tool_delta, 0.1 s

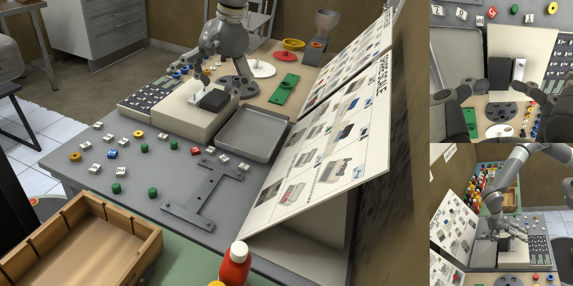R 29 360 673, -9 100 4, -89 -10 44, 42, tips 0 -35 158, 30 124 157, 0 31 160, -30 124 157. Camera 470, 4 63 78, 100 -7 0

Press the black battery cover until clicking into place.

R500500509501499500501t500498500i500501500m500500499r500500500
